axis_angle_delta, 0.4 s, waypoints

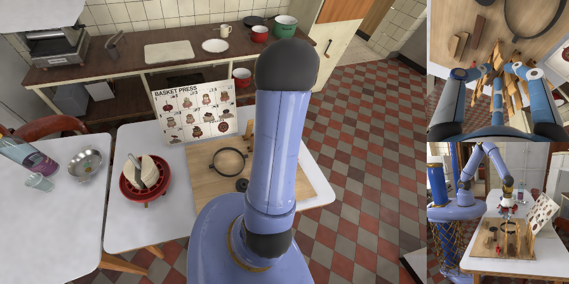R 412 -194 189, 0 0 -100, 100 0 0, 25, tips 0 -21 147, 18 10 146, -18 11 146. Base. Head -13 54. Camera 11 135 832, 57 -13 -81, -22 -97 0

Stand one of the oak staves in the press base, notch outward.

position: 0.4 0.2 -3.7; rotation: -0.05 -0.17 -0.98 0.5; gripper: 2.6; thumb: 0.0 0.0 -0.1; index: 0.0 0.1 0.0; middle: 0.0 0.0 0.0
base: 0.0 0.0 0.0
